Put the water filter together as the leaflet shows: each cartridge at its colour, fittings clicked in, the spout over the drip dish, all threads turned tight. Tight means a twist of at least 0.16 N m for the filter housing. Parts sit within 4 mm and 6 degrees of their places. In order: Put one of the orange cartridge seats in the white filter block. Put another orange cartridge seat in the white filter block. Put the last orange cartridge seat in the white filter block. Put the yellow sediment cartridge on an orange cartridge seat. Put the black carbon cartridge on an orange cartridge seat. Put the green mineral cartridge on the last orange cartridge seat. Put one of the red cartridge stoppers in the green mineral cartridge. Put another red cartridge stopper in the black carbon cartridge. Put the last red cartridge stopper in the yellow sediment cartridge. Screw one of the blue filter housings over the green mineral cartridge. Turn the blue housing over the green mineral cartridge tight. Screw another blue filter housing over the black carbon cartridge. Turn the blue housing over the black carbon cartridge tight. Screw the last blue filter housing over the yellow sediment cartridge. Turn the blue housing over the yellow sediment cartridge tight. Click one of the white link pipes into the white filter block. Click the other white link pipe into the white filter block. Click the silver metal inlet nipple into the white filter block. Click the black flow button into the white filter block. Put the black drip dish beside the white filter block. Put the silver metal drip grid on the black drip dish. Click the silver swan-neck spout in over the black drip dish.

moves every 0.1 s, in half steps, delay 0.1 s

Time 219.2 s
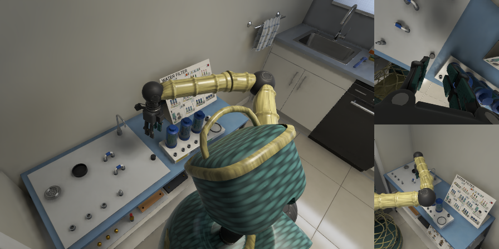C546 R482690416500600500556500583043e598629443

R461520471500464500497
R461520471500464500500
R461522473500464500500
R461522473500464502497
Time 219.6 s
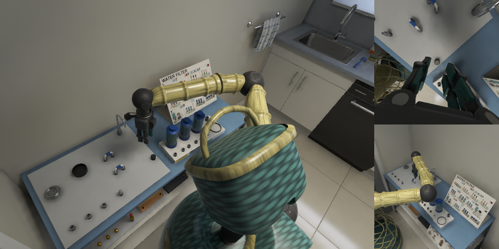C546 R472695409500600500527500596037e587631444

R461522473498464502494
R463522471500464500500e450520501
R463522473500464500500
R461522473500464500497
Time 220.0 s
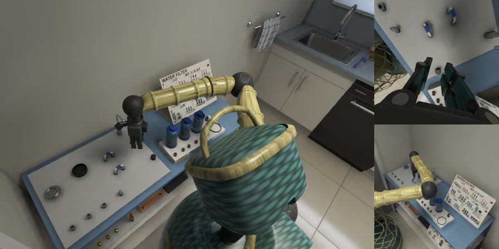C546 R463700403500600500500500600031e577635444

R463522473500464500500
R463524471500464500500
R463526473500464502500
R463526475500464502500e460524497
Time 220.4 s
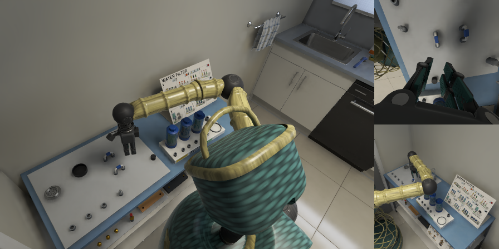C546 R455705397501600500472500596028e566638443

R465526475500464500500e456526495
R465530473500464500500
R467530477500466502500
R472528481500470502500
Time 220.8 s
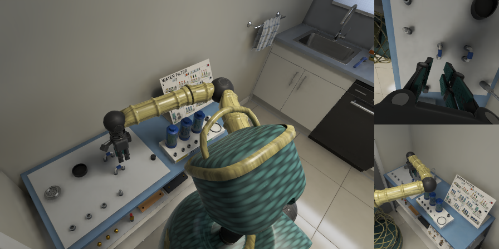C546 R447711391501600500446500584028e556643442

R482526486500478500500
R488522490500488500500
R492516494
R496510498500498500500
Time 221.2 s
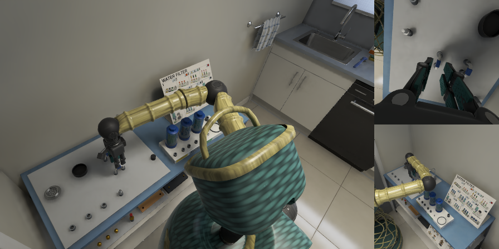C546 R442717388500600500433500574028e550646441

R498506500
hold
R500502498
hold
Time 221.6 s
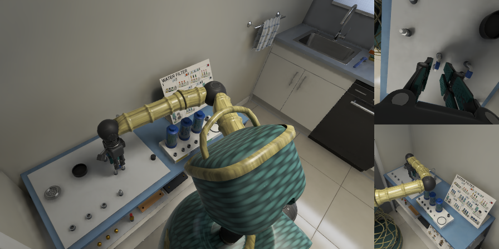C546 R442719388500600500432500573028e549647441

hold
hold
R500510502
R500520504
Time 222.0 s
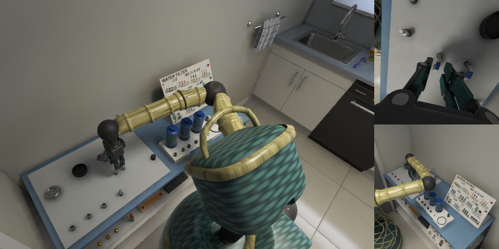C546 R442719387500600500432500573028e549647441

R500526504500502500500
R500526502
R500526502
R500526502e500524502
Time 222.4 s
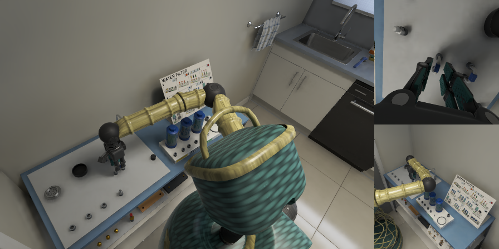C546 R442725388500600500433500574028e549650441

R500522500e502518502
R500518498e498514500
R498512498e498510500
R498506500e500500500
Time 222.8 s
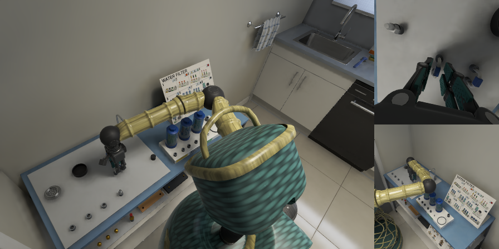C546 R442729388500600500433500574028e549654441

R500504500
hold
hold
R500500498500500500472
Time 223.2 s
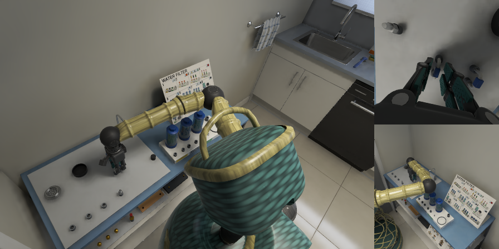C546 R442730388500600500433500574028e549654441

hold
R500500500
hold
hold
hold
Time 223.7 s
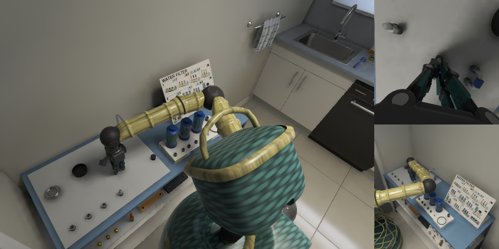C546 R442730388500600500433500574011e549654441

R500484500
R502468500
R508450500
R520438505
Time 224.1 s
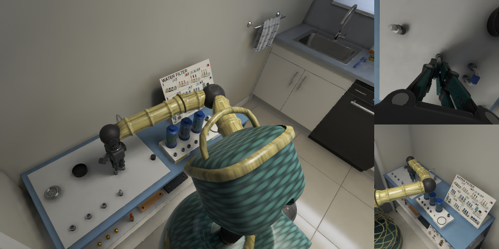C546 R442726388500600500433500574011e549652441

R546432513500502500500e554464511
R571438520e578474516
R585452526
R595470529
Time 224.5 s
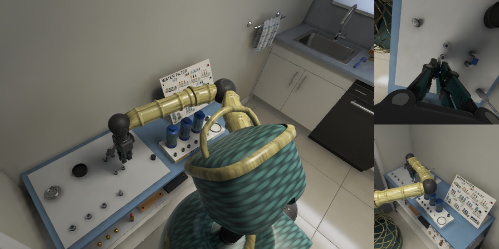C546 R454711392499600500433499575011e560644443

R599484527500502498500
R601490527e610500507
R603496529e610506501
R603502531498502498500e612506495
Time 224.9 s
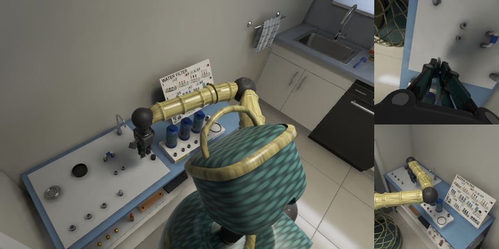C546 R476708398499600501434499575011e584641446

R601502531e618508491
R601502533500502498500e618508485
R601504535500502498500e619512479
R599504539
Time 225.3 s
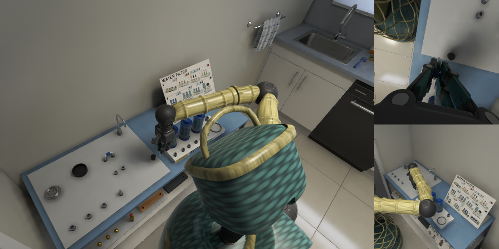C546 R498708405499600500435499576011e610643444

R597504543500502498500
R595504547
R591502552e605518457
R586502558500502498500
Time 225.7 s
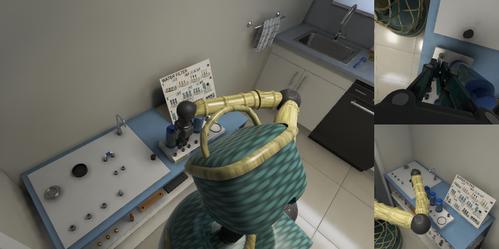C546 R519709415499600500436500577011e636645436

R578504568
R570504574
R560508570
R550514559502502500500e543518471
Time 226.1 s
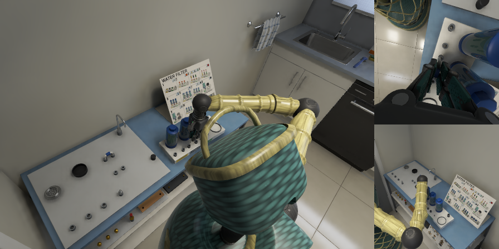C546 R536710431500600499436500577011e656648426

R535518543
R523520529
R512518516
R504514506
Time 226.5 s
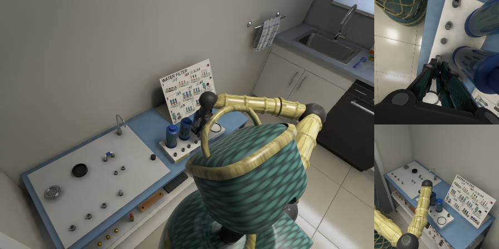C546 R544714440499600500437500578011e663651421

R500508502
R498504500
hold
hold
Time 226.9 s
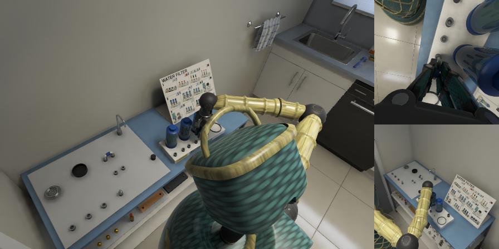C546 R544716440500600500437499578011e664652421

hold
R502508500
R502518500
R502524500
R500524500
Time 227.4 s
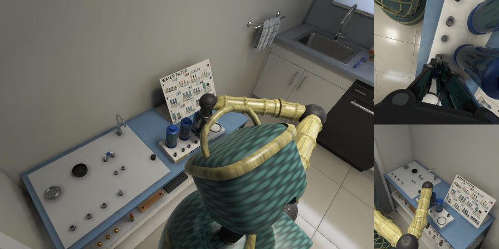C546 R544718440500600500437499578011e664652421

R500516500
R498508500
R498506500
hold
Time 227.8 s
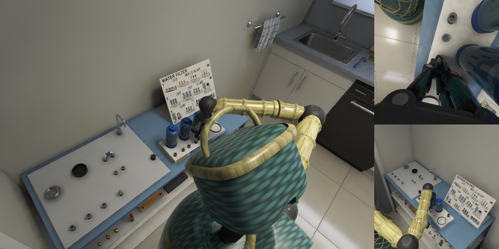C546 R545722440500600500437500578011e664654421

hold
hold
R500504498
R500508498
R498512500
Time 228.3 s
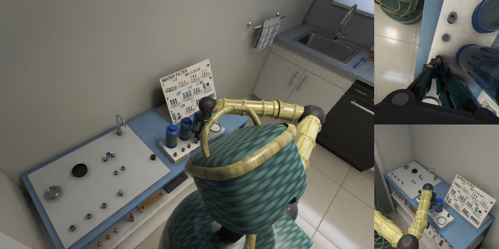C546 R545723440500600500437500578011e664654421

R498514500
R498518500
R500522498
R498522498
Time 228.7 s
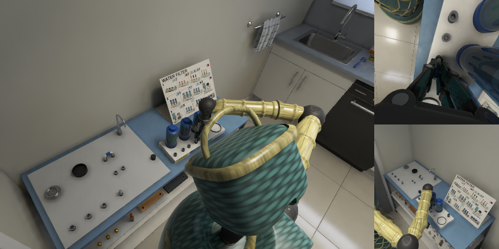C546 R545723440500600501437500578011e663654421

hold
R498516498
R498510498
R498508498
